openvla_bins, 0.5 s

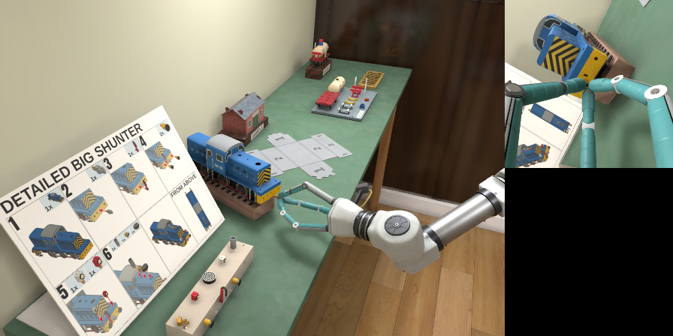R 73 75 1052, -73 -19 66, 13 90 41, 3, tips 0 -10 199, 6 3 199, -5 2 199. Base. Camera 676, 1 -86 -51

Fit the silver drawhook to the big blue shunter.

126 127 130 128 128 128 1 128 128 128 128 128 128 128 128 128 128 128 128
